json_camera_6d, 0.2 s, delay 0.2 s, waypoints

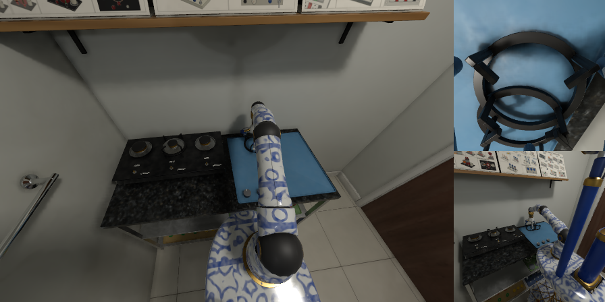R 188 -67 999, 9 64 77, 21 -76 61, 142, tips 0 -88 143, 76 44 143, -76 44 143. Base. Camera 761, 0 -65 -76
{"arm": {"position": [0.188, -0.067, 0.999], "rotation": [-0.974, -0.107, 0.198, 0.208, -0.764, 0.610], "gripper": 0.142, "thumb": [0.000, -0.088, 0.143], "index": [0.076, 0.044, 0.143], "middle": [-0.076, 0.044, 0.143]}, "base": [0.000, 0.000, 0.000]}

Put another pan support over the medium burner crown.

{"arm": {"position": [0.190, -0.055, 1.014], "rotation": [-0.974, -0.107, 0.197, 0.208, -0.765, 0.609], "gripper": 0.142, "thumb": [0.000, -0.089, 0.143], "index": [0.076, 0.044, 0.143], "middle": [-0.077, 0.044, 0.142]}, "base": [0.000, 0.000, 0.000]}
